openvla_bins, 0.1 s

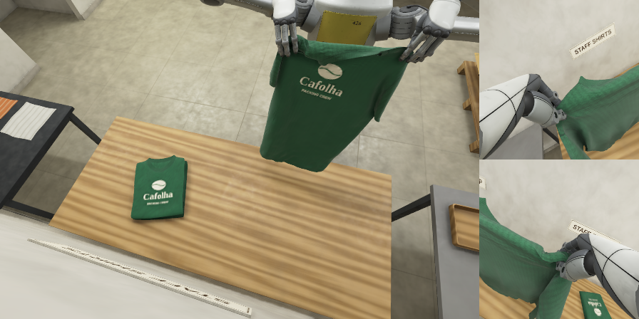R 172 -376 780, 26 65 72, -22 76 -61, 3, tips 23 70 123, 29 81 136, 7 97 135, -12 97 132. L 488 -300 691, -14 58 80, 32 -74 60, 0, tips 18 -45 134, 27 -55 136, 6 -52 136, -11 -51 132. Base. Camera 1220, -6 -45 -89

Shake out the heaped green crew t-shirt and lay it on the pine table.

128 127 128 128 128 128 0 128 128 128 128 128 128 128 128 128 128 128 128 128 127 128 128 128 128 0 128 128 128 128 128 128 128 128 128 128 128 128 117 128 128
